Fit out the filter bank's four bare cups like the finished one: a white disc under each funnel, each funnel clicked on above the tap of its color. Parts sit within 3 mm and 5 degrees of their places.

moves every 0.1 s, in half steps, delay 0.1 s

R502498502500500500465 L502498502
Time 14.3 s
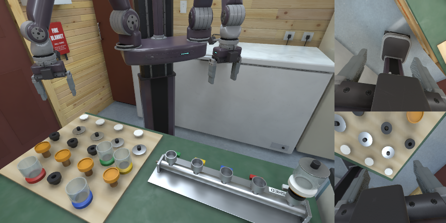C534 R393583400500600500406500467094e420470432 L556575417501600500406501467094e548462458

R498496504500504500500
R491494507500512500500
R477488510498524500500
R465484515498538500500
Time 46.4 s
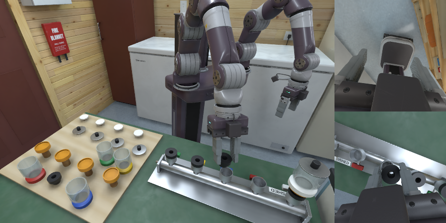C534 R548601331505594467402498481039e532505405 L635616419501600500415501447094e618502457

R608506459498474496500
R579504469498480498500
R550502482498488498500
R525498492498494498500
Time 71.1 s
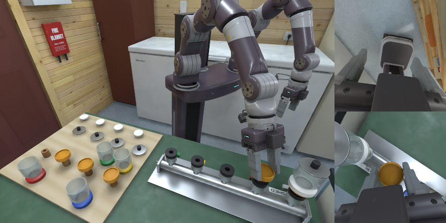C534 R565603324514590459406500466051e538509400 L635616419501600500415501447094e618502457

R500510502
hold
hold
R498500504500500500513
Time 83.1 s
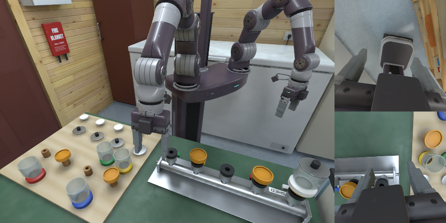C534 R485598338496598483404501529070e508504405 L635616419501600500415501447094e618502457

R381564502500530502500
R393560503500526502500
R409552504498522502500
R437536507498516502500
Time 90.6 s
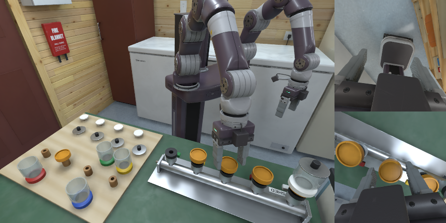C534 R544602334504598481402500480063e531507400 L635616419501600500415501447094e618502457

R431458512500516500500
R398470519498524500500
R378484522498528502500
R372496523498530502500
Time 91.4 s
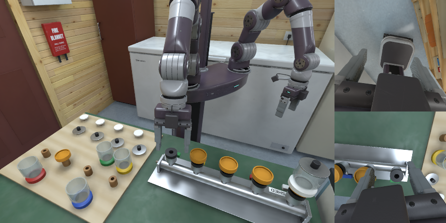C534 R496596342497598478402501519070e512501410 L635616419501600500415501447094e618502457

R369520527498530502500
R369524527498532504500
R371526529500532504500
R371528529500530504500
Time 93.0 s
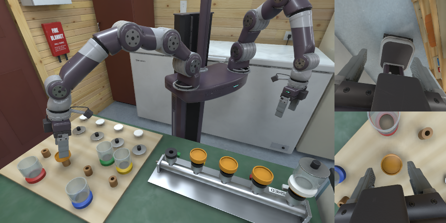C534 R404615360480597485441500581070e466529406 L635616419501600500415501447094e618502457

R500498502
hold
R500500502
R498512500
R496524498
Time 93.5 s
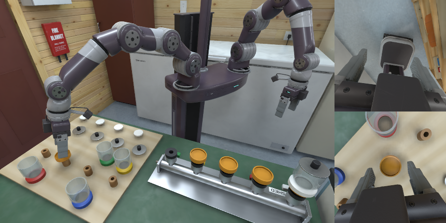C534 R403616360479597485441500581070e466530406 L635616419501600500415501447094e618502457

R494530495
R494528495498500500500
R498520498
R500508502
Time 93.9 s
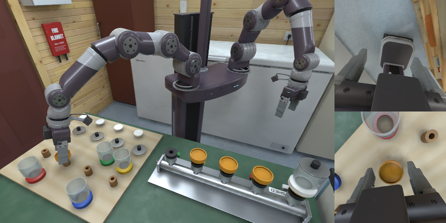C534 R402622359479597484441501581070e464535405 L634616419501600500415501447094e618502457

R500502502
hold
hold
R502496502500500500460
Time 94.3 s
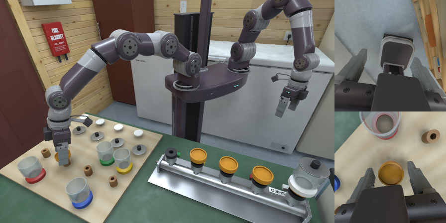C534 R402623359479596484441501581070e463536405 L635616419501600500415501447094e618502457

R502496502500500500460
R502498502500500500460
R500498502500500500490
R500498502500500500490
R500498502500500500490
hold
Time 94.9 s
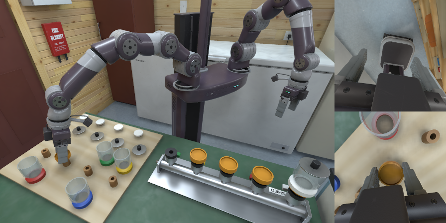C534 R402623359479597484441501581050e463536405 L635616419501600500415501447094e618502457

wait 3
R502482502
R502464502
R504446502
R512436501500498500500
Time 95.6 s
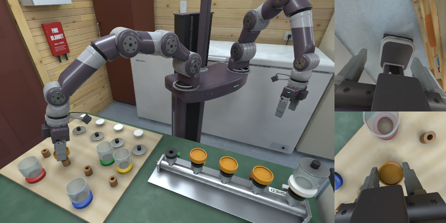C534 R402618359479597484441501581050e464534405 L635616419501600500415501447094e618502457

R540432499500492500500
R575436496500484500500
R609444495500476500500
R631454495500472498500
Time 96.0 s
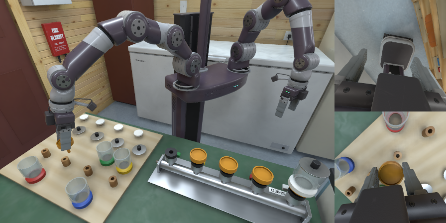C534 R412605358479596482435500576050e471522407 L635616419501600500415501447094e618502457

R639462494500470498500
R641470494502470498500
R643476494502470498500
R643480492500470498500
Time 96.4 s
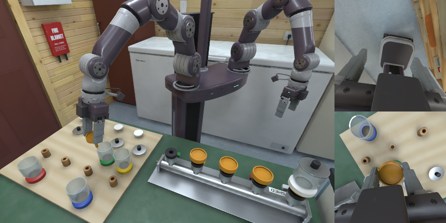C534 R441598356483596478420499560050e488507412 L635616419501600500415501447094e618502457

R643482492500468498500
R645484493500468496500
R645490491500468496500
R643494490500470498500
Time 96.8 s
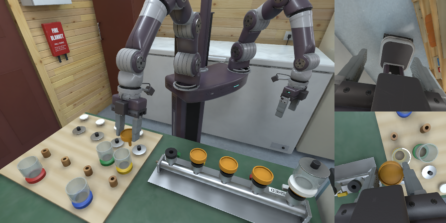C534 R475594353489596475408499539050e507498418 L635616419501600500415501447094e618502457

R633498491500472498500
R619498492500474498500
R585498493500480496500
R552498499500488496500
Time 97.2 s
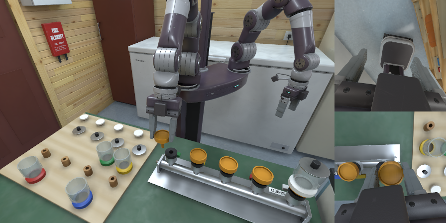C534 R498594351492596474403499523050e514497419 L635616419501600500415501447094e618502457

R524498500498494498500
hold
hold
hold
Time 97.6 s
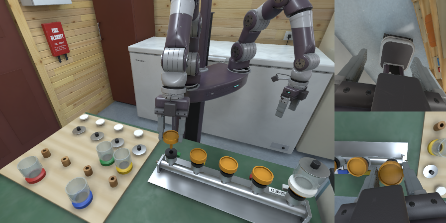C534 R502594351495596473402500519050e516496420 L635616419501600500415501447094e618502457

R500508502
R500518504e499512494
R500522504e499514494 Le498504502
R500522502
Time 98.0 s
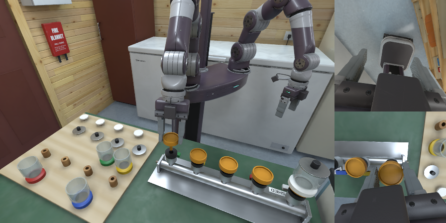C534 R502597351495596473402500519050e516497419 L635616419501600500415501447094e618503458

R500522502
R500524504
R500524504
R502522502
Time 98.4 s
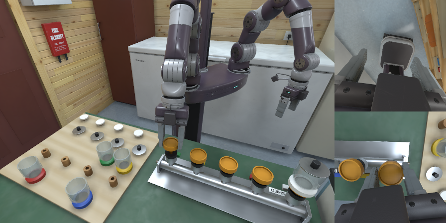C534 R502603351495596473402500519050e515500417 L635616419501600500415501447094e618503458

R502516502
R500508502
hold
R500500504
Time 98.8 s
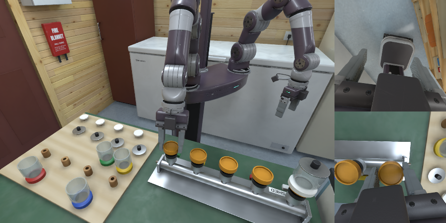C534 R502606351495596473402500520050e515501414 L635616419501600500415501447094e618503458

hold
hold
R500500502500500500513
hold
hold
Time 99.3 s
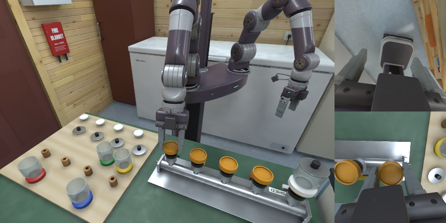C534 R502606351495596473402500520064e515501414 L635616419501600500415501447094e618503458

hold
hold
hold
R500484504
R498468504
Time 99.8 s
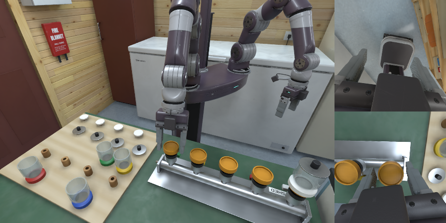C534 R502605351495596473402500519063e515501415 L635616419501600500415501447094e618503458

R489454511500504500500
R474448522502508500497
R444456541502518500500
R414470561502526500500
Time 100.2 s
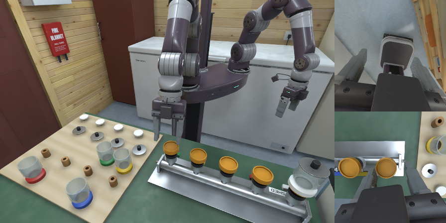C534 R496596355493596474403500526060e514497422 L635616419501600500415501447094e618503458

R397484571502532500500e481484532
R393498579504534498500e474488524
R391508581504536498500
R391516581504536500500
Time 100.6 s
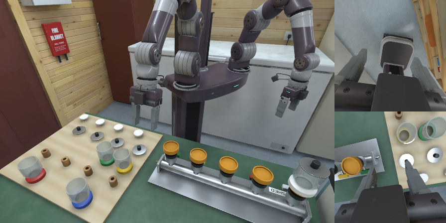C534 R477594369490597476411502545060e511494428 L635616419501600500415501447094e618502457

R391522581504536502500
R393528581504536500500
R393532579504534500500
R395536579504534500500
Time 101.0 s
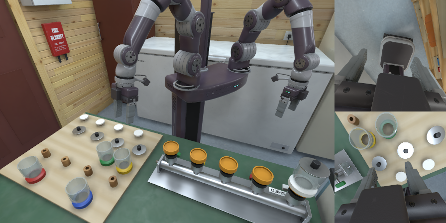C534 R452600387486597482427502568060e499497429 L635616419501600500415501447094e618502457

R395538579504534500500
R395538579504536500500
R395538577504536500500
R397536577504534500500
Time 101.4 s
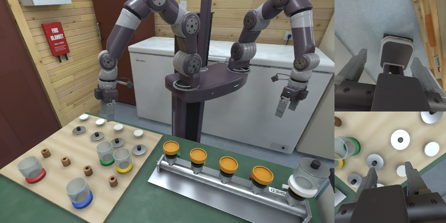C534 R432608401484598487444502582060e488502430 L635616419501600500415501447094e618502457

R395534577504534500500
R395534579502536502500
R395532579502536500500
R395530577502534500500
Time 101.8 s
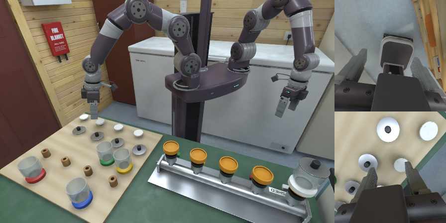C534 R408616419483598493469502595060e468514435 L634616419501600500415501447094e618502457

R404528570502532500500
R414524563502528500500
R438516547502520502500
R461510531502512502500
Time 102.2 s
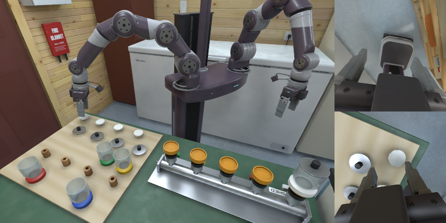C534 R391621431484599497486501599060e458523439 L634615420501600500415501447094e618502457

R483502515502506502500
R495500506
hold
hold
